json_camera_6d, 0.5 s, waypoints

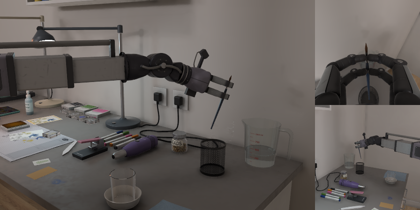R 219 -45 1012, 89 27 38, 32 23 -92, 0, tips 19 -9 130, 18 7 130, -18 9 130, -18 -9 130. Camera 474, -1 -97 -25
{"arm": {"position": [0.219, -0.045, 1.012], "rotation": [0.335, -0.935, -0.119, 0.319, 0.231, -0.919], "gripper": 0.000, "thumb": [0.019, -0.009, 0.130], "index": [0.018, 0.007, 0.130], "middle": [-0.018, 0.009, 0.130], "ring": [-0.018, -0.009, 0.130]}}

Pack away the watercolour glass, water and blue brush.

{"arm": {"position": [0.219, -0.020, 1.019], "rotation": [0.333, -0.935, -0.119, 0.318, 0.231, -0.919], "gripper": 0.000, "thumb": [0.019, -0.002, 0.126], "index": [0.018, -0.005, 0.123], "middle": [-0.018, -0.002, 0.124], "ring": [-0.018, 0.002, 0.124]}}
